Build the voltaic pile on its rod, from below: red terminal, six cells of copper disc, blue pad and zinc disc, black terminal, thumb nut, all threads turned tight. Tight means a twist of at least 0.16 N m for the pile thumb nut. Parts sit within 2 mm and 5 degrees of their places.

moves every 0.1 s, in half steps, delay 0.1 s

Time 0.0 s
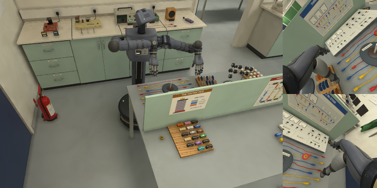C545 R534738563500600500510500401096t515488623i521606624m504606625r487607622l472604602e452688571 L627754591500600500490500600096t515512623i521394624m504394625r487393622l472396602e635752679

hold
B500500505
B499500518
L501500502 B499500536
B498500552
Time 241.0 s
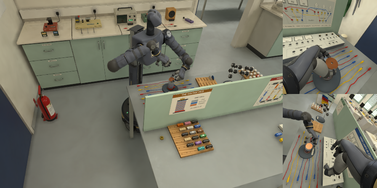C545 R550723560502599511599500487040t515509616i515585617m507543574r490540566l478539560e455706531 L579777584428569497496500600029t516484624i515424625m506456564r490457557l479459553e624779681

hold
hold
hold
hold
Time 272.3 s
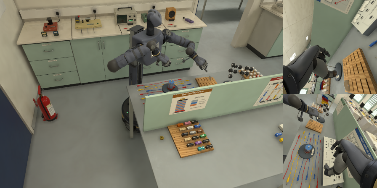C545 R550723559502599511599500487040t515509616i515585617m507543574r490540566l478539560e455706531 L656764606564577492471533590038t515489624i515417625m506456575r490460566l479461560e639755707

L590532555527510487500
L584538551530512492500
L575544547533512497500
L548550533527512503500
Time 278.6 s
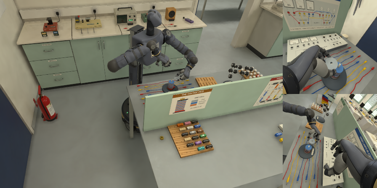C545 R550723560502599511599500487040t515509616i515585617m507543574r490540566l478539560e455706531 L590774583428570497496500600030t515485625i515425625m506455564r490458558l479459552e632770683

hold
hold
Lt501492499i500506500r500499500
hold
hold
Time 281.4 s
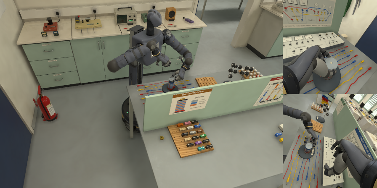C545 R550723559502599511599500487040t515509616i515585617m507543574r490540566l478539560e455706531 L579778585428570497496500600029t515484624i515424626m506455564r490458558l479459552e630773684

L500526500
L500522500t500495499i501506499
L500516500t500498500i500502500
L500508500t500501500i500499500
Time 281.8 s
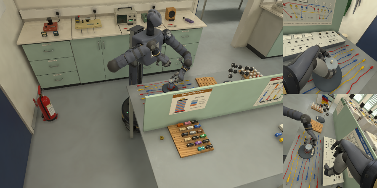C545 R550723559502599511599500487040t515509616i515585617m507543574r490540566l478539560e455706531 L579782585428570497496500600029t515484624i515424626m506455564r490458558l479459552e629775685

Lt500502500i500497500
Lt500503500i500496500
Lt500504500i500496500
Lt500504500i500494500m500501504r500502503l500501503
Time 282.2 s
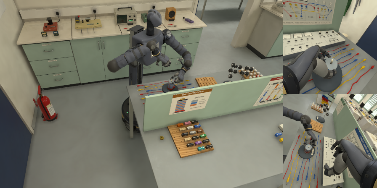C545 R550723559502599511599500487040t515509616i515585617m507543574r490540566l478539560e455706531 L579784584428570497496500600033t515486624i515421626m506455564r490458558l479459552e628776685

Li500496500m500500506r500502504
L500498500t500501500m500500506r500501503
L500484500m500500506r500500502l500500502
L501464502r500500502
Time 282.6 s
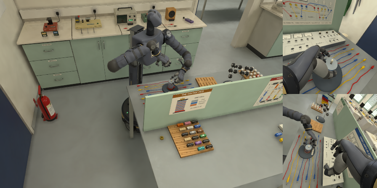C545 R550723559502599511599500487040t515509616i515585617m507543574r490540566l478539560e455706531 L579783584428570497496500600039t515490624i515416626m506456570r490459561l478460555e628775685

L501436506498502501500l500500502
L506414515m500500501r500500502
L517412539497504502500r500500502l500500502
L528420562493504504500m500500501r500500502
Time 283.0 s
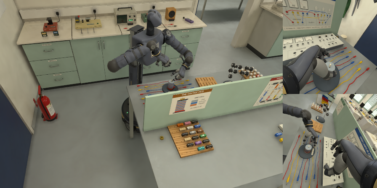C545 R550723559502599511599500487040t515509616i515585617m507543574r490540566l478539560e455706531 L580771586428569497496501600039t515490624i515416626m506456574r490459563l478460557e632771683

L537432578494506506500i500501500r500500502
L541440585496506505500l501500501e517464575
L543448588499508503500
L543450588499508503500
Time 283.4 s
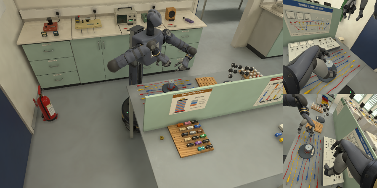C545 R550723560502599511599500487040t515509616i515585617m507543574r490540566l478539560e455706531 L587756601426567496499505600038t515490624i515417626m506456574r490459565l478460558e636764696

L545454587500510504500l500501501
L546456589500510504500
L547460591502512503500
L546462594504512503500
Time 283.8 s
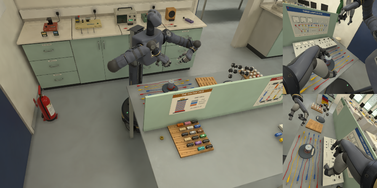C545 R550723559502599511599500487040t515509616i515585617m507543574r490540566l478539560e455706531 L596745620425566500505506600038t515490624i515417626m506456574r490459566l479461560e636756713

L546466594504514503500
L546470594505516504500
L547478591505518504500
L545484587506518503500
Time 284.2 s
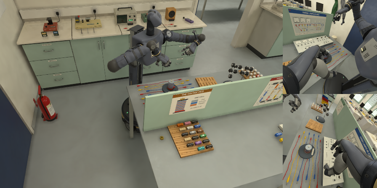C545 R550723559502599511599500487040t515509616i515585617m507543574r490540566l478539560e455706531 L606738640424565508514504599038t515490624i515417626m506456574r490459566l479461560e633749727

L534492568506516503500
L521498546505512504500
L510502522504508503500
hold
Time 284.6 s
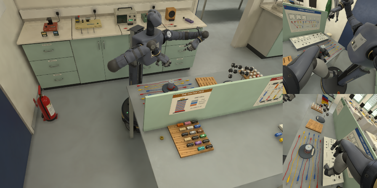C545 R550723560502599511599500487040t515509616i515585617m507543574r490540566l478539560e455706531 L613735655424562518524501597038t515490624i515417626m506456574r490459566l479461560e631744734

hold
hold
hold
B499500497
